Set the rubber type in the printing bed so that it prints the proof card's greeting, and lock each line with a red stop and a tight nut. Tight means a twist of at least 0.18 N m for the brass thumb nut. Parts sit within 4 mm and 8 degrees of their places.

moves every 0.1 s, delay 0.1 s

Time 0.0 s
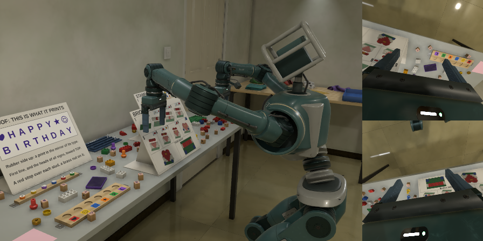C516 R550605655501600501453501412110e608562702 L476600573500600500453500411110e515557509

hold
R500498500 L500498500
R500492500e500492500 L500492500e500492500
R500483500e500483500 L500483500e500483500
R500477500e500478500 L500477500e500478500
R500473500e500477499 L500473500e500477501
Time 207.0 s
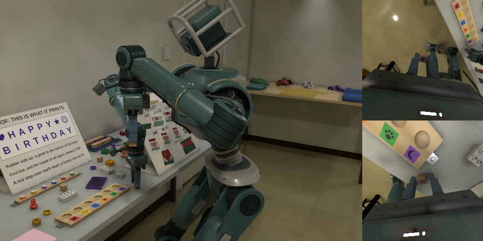C516 R457658564499600500458500591034e429569625 L467578472500600500484500599019e522555430

hold
R501500500500500500476
hold
R500500500
hold
hold
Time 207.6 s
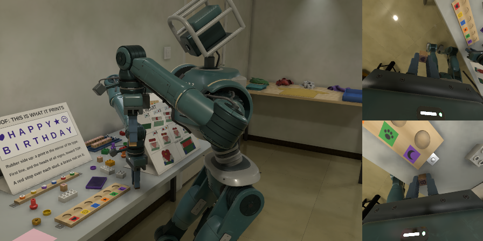C516 R457658564499600500458500591019e429569625 L467578472501600500484500599019e522555430

hold
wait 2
R500484500e500488500
R499469503501502499500e500477507 Le499501500
R489465513500512499500e503474524
R479470524500521500500e506479541
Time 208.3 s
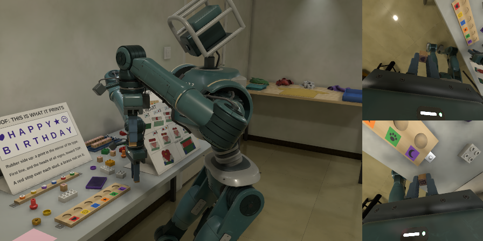C516 R454646567500600500469500595019e430561630 L467578472500600500484500599019e521555430

R470482534500525500500e511487551
R464494539500526500500
R462500542500526500500
R463500543501526500500
R464500544501526500500
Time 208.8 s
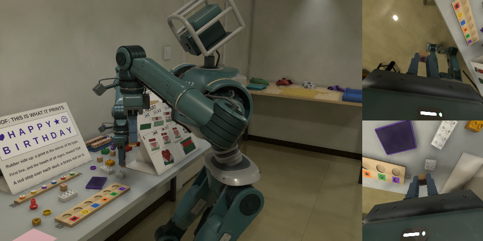C516 R438643588500600500513500599019e440558657 L467578472500600500484500599019e522555430

R465500544500526500500e524500536
R467500546500526500500e525501533
R470500547500526500500e526502531
R472500549501526500500e526502529
R475500550501526500500e526504526
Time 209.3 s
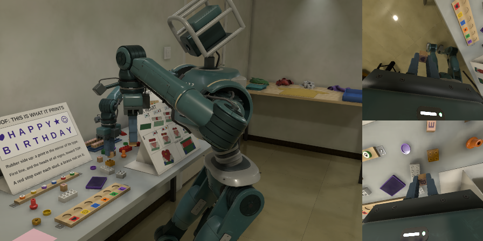C516 R420643616501600500562500578019e454559675 L467578472500600500484500599019e521555430

R477500552501526501500e526504523
R480500553500526501500e525505520
R483500553500525500500
R485500554500525500500
R488500555501526500500
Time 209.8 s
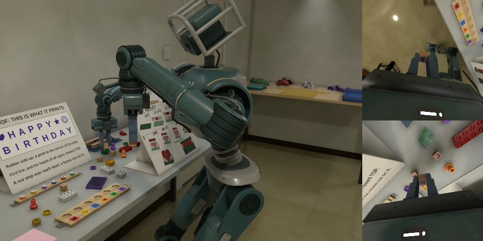C516 R412643643500600500590500544019e468562685 L467578472500600500484500599019e522554430

R491500556501526500500
R494500556500526500500
R496500556500526500500
R498500556500526500500
R499500556500526500500
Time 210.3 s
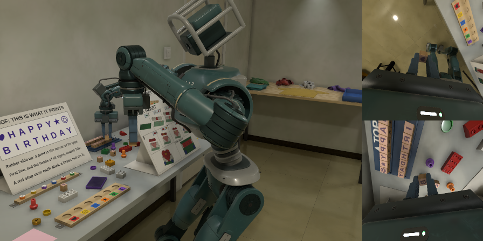C516 R410643677500600500600500491019e479564690 L467578472500600500484500599019e522554430

R500500557501526500500
R500501554501525500500
R499506544500521500500
R500511531500517500500
R500509516501510500500
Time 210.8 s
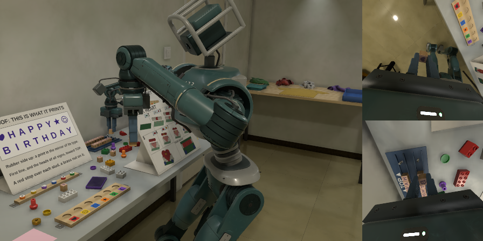C516 R411645699500600500589499455019e481565691 L467578472500600500484500599019e522554430

R500503505
hold
hold
R499510499
R498520499
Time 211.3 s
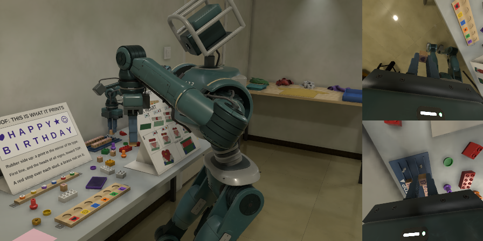C516 R410648700500600500588500452019e480565691 L467578472500600500484500599019e522554430

R498521500
R499517499
R499510497
R499505496
R499502498
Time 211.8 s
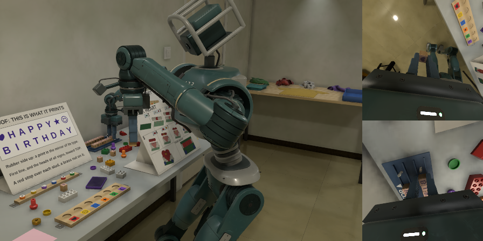C516 R410655699500600501588500452019e476566689 L467578472500600500484500599019e522554430

hold
hold
hold
R500500500500500500512
hold
hold
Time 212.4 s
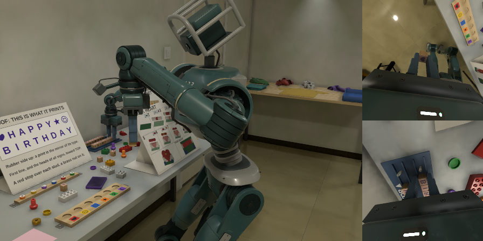C516 R410656699500600501588500453031e476566689 L467578472501600500484500599019e522554430

hold
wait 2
R500486499 L505507488500489500500
R501471497499498501500 L511514476500478500500
R504460488499492501500 L516521466500470501500
R508458477500486500500 L518525462499465500500
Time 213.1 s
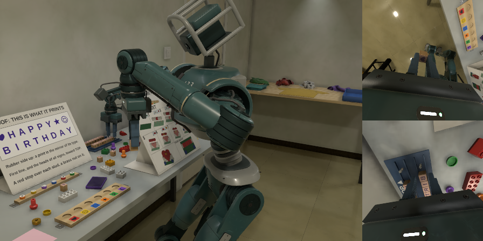C516 R410645697499600500590500457031e481565691 L471583463500600500457500590019e532558429

R510460468500483500500 L518528461499463500500
R511464464500483500500e516503504 L517529462499462500500
R512465461500483499500e511504502 L517531463500462500500
R513465460500482499500e506502502 L516531465500464500500
R513465460500482500500e502500500 L513526472499471500500
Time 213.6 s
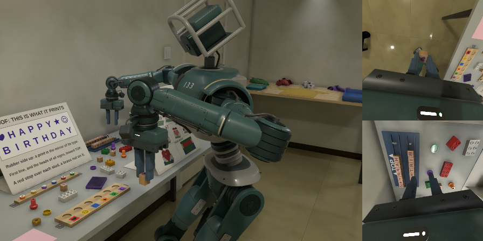C516 R415625677499600500599501487031e490566693 L479599442500600501409500541019e552563431

R513466460500482499500e498498500 L509519480499479500500
R512467460500482499500e494497498 L505510490499489500500
R512467459500482499500e490496497
R513467459500483500500 L500500500
R513468459500483500500 L500499500500500500500
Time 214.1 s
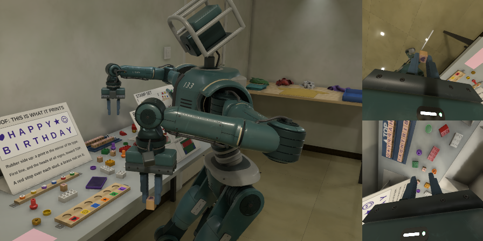C516 R421606656499600500598501520031e486564693 L481605437500600500402500522019e556564432

R513468459500483499500
R513468458500482499500 L500500500
R513469458499482499500
R513469459499483499500e475480486
R512469459500483500500
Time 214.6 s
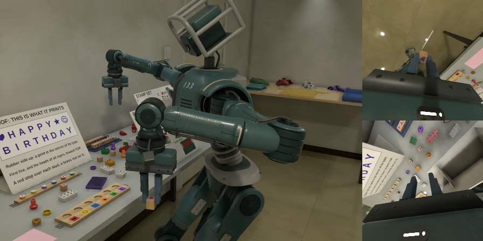C516 R427590635500600500588500548031e474557688 L481605437500600500402500522019e556564432

R512470460500484500500
R510477467500487499500
R507484478500491500500
R504492489499495500500
hold
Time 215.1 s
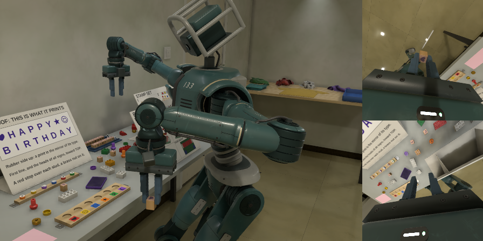C516 R432578618499600501574500567031e464549681 L481605437500600500402500522019e556563432

hold
hold
hold
hold
B500500497
B500499493
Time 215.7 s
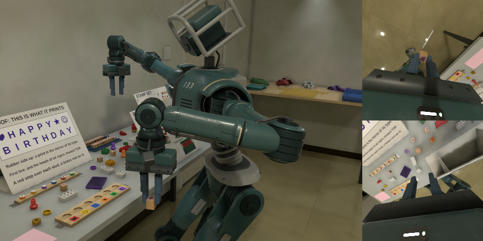C516 R432578618500600500574500568031e465549681 L481605437500600500402500522019e555564432

B500499488
B500499483
B500499478
B500499473
B500499468
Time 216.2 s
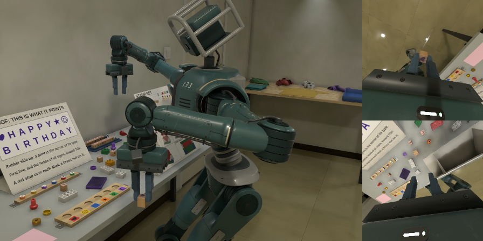C516 R436578626500600500578500562031e473549686 L472605441500600500404500529019e546563431

B501498464
B501498459
B500498455
B500498451
B500498447
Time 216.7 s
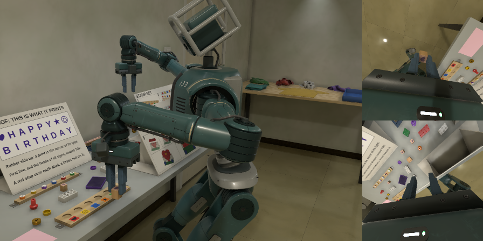C516 R445578639500600500586500550031e493549695 L455605452500600500409500542019e524563432

B501497442
B501497439
B500497436
B500497432
B500497429
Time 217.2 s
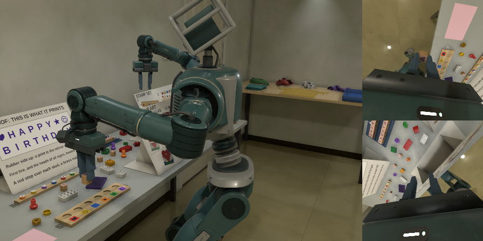C516 R466578661499600500596501527031e524549702 L428605477500600500423500564019e492563439

B501497427
B501496425
B501496421
B500496419
R500500500 B500496418
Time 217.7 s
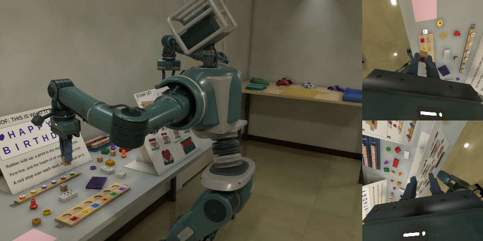C516 R492578677499600500600501501031e563549701 L408605509500600500442500581019e457563458

B500496417
B501496416
B501496414
B500496414
L500500500 B500496413
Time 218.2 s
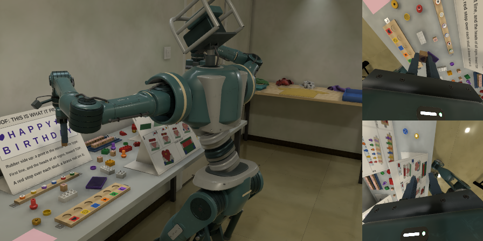C516 R529578686499600500595501469031e604549686 L396605553500600500471500596019e426563489

B500496413
B501496414
B501496415
B501497415
B500497416
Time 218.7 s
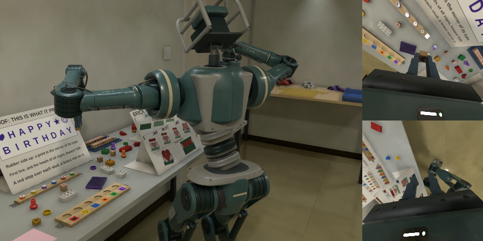C516 R571578681500600500578501438031e638549659 L400605604500600500506500600019e407563530

B500496418
B500496420
B501496421
B501496423
B501497426
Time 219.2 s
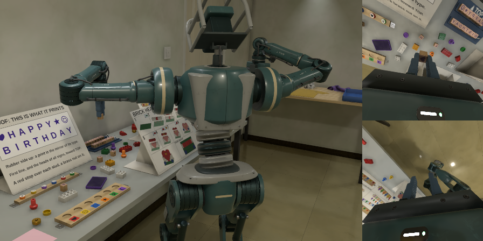C516 R600578668500600500558501419031e661549625 L415605640500600500533500594019e401563571

B500497429
B500497432
B500497436
B501497439
B501497442
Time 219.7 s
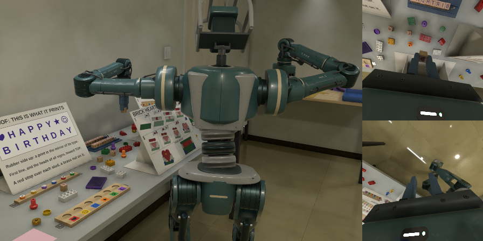C516 R626578647500600501534501406031e671549592 L440605672500600500558500581019e406563605

B500497446
B500498451
B500498455
B500498458
B500498463
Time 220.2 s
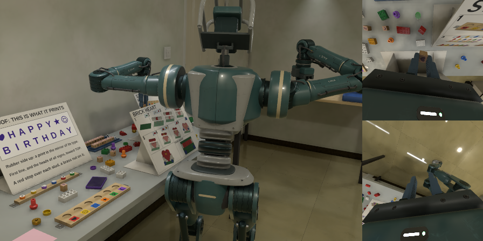C516 R639578629500600500516500401031e674549567 L461605688500600500572500569019e416563629

B501499468
B501499473
B500499478
B500499482
B500499487
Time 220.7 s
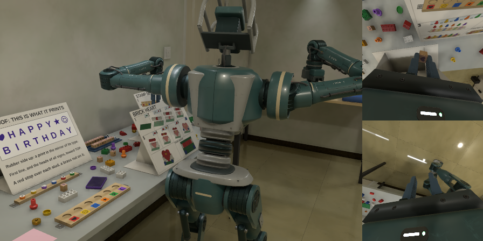C516 R644578620500600500506500400031e673549554 L472605695500600500578500562019e422563641

B500500492
B501500497
B509501500
B522502501
B537503500
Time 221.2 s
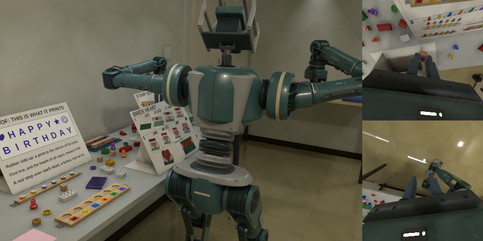C516 R646577619500600501505501400031e674549556 L475604698500600501579500561019e424563646

B548503500
B556503500
B559504500
B558504500
B553504500
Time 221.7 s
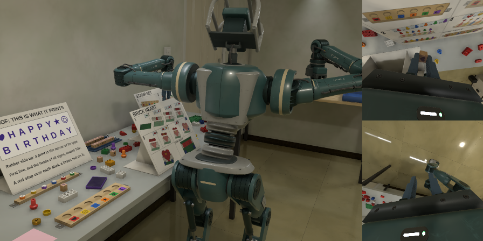C516 R657578646500600500505500400031e685549583 L486605724500600500579500561019e436563673

B545503500
B532502500
B518501500
hold
hold
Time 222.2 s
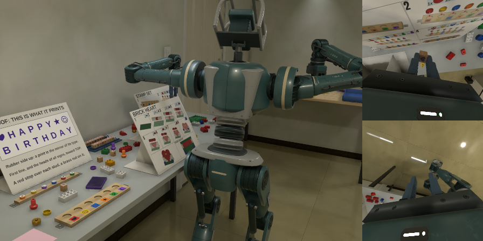C516 R664578664500600500505500400031e691549598 L493605741500600500579500561019e442563687

hold
hold
hold
hold
hold
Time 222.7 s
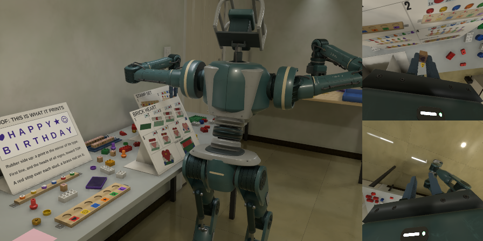C516 R663578663500600500505500400031e691549597 L493605741500600500579500561019e441563687

L488490506500498498500
L476480512501495497500
L467473516501493496500
L461469519501493495500
L458467522501493495500
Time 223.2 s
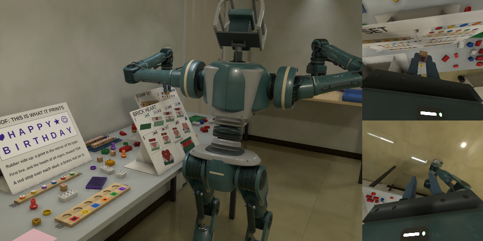C516 R663578663500600500505500400031e691549597 L477592749508600501572493569019e441563685

L457471522502493496500
L455488520502494499500
L453508514501494502500
L456524498500486503500
Re500500500 L460534481499477504500e489506467
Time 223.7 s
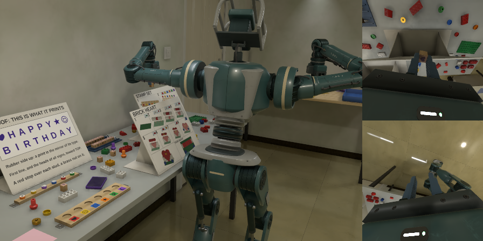C516 R663578663500600500505500400031e691549597 L456591756508600504561492579019e440563684

L463537471499473504500e490507459
L465536469499471503500e492506460
L465536468498470502500
L465535468498469501500
L465534467498469501500
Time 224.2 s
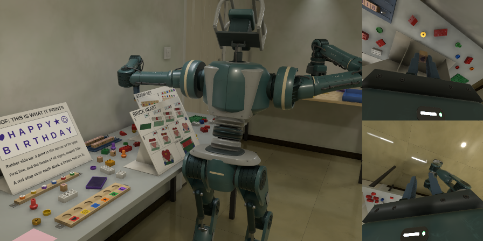C516 R663578663500600500505500400031e691549597 L436611740502600504511496599019e435565663

L466534467499469501500e500504469
L466534467499468501500e501505472
L466534466498468501500e502506476
L466533466498468500500
L466533466499467500500
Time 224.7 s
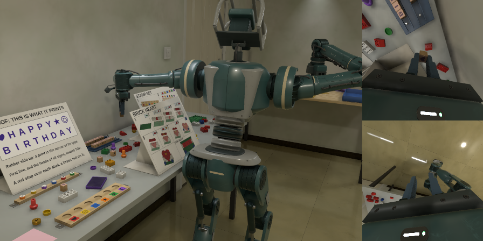C516 R663578663500600500505500400031e691548597 L416630723500600501452499588019e435568650

L466532466500466500500
L467531467500467500500e502511489
L473526473500472500500
L480519480499480500500
L489509489499489501500
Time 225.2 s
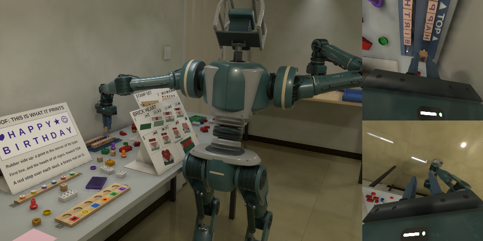C516 R663578663500600500505500400031e691548597 L399645707500600500413500549019e436572644

L497502497
L500500500500500500500
L500500500
hold
L500502500
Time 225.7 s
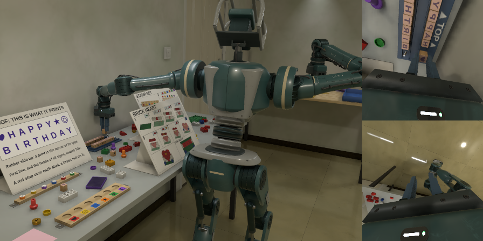C516 R663578663500600500505500400031e691548597 L399645707500600500412500547019e436572644

L499510499
L499519499500501500500
L499520499
L499516499
L499510498e501507500
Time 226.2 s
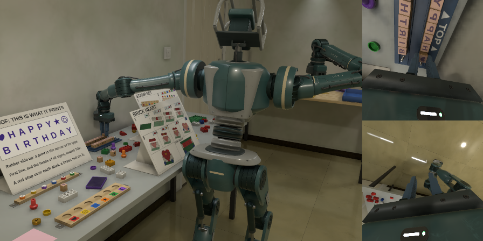C516 R663578663500600500505500400031e691548597 L399654707500600500412500548019e436574646

L498505496
hold
L499502498
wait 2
L500502499500500500512
hold
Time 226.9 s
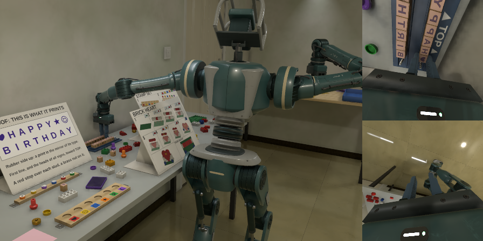C516 R664578663500600500505500400031e691549597 L398654706500600500412500548019e437576645

hold
hold
hold
hold
L500484501499501500500
L502469502499505500503
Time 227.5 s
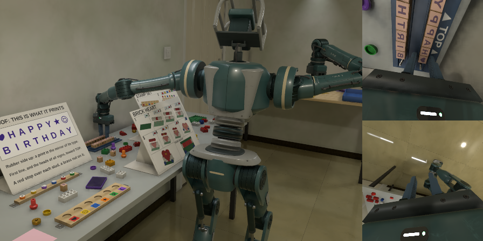C516 R663578663500600500505500400031e691549597 L398654706500600500412500548031e436575645

L510465507500518500500e500486492
L517468511500531500500e500489494
L520470513499538500500e500490497
L520472513499539500500e500490498
L518474511500539499500e500491498
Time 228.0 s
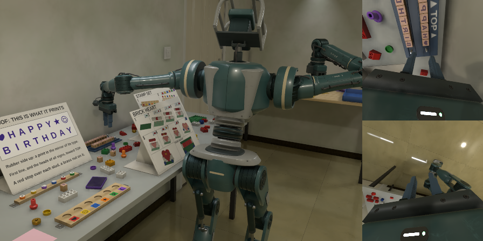C516 R663578663500600500505500400031e691549597 L406637710499600499445500583034e436568642

L517474509500539499500e500491498
L517475507500539499500e500492498
L516477506500539499500e500494498
L514478503500539500500e500496497
L513479501500539500500e500497496
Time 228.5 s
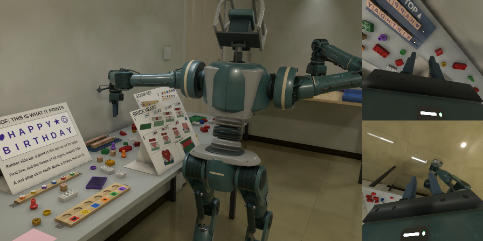C516 R663578663500600500505500400031e691549597 L415623714499600500515500599034e436564641

Re500500500 L512480499500539499500e501496496
L511481497500539498500e501497496
L511482496499539499500e502496494
L511483495499539499500e501497496
L510484493499539499500
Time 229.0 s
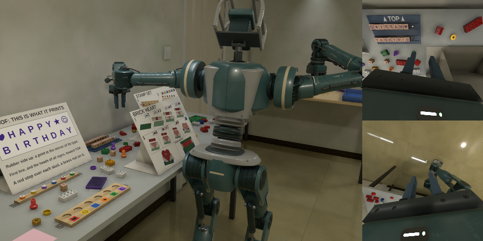C516 R663578663500600500505500400031e691549597 L421612712500600500578500563034e437562638

L509484491500540498500
L510486488499540498500e503498490
L512488486498539498500e503502490
L520493480497537497500
L530497475496536496500e508491479
